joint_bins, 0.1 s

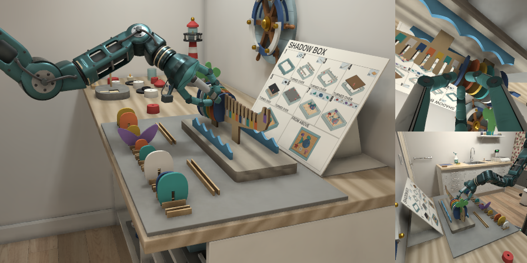R joints -59 37 77 -49 -77 -67, 501 501 140, 50 57 -65, -75 66 -1, 23, tips 0 -19 153, 16 9 152, -19 11 152. Torso joints 655. Base. Camera 970 -477 406, -44 84 -32, 89 47 0

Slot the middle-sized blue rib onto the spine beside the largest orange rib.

131 119 146 131 124 120 46 128 128 128 128 128 128 129 128 129 128 128 128 128
